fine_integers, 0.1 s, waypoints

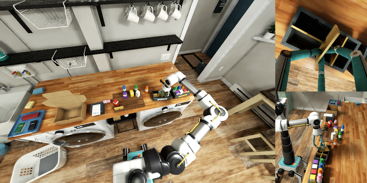R 571 -388 1117, 21 -5 -98, -9 -100 4, 7, tips 0 -6 198, 10 7 200, -10 7 199. Camera 59 -24 1935, 59 -10 -80, -18 -98 0
57063,-38783,111657,30766,-1330,3261,705,0,-589,19839,977,678,19967,-982,690,19912

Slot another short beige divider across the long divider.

56854,-38802,109140,30785,-1330,3116,357,0,663,19367,991,-364,19794,-671,-326,19679
